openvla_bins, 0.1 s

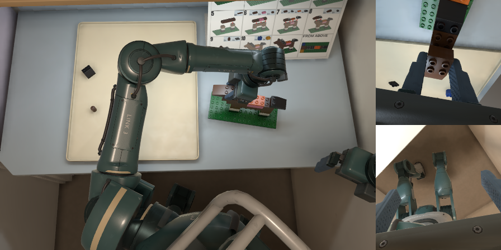R 319 110 646, 0 27 96, 89 43 -12, 110. L 122 -100 937, -33 20 92, -15 95 -26, 31. Base. Camera 1028, 0 -27 -96

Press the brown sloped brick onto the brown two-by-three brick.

128 128 128 128 128 128 255 128 129 130 128 128 128 45 128 128 128
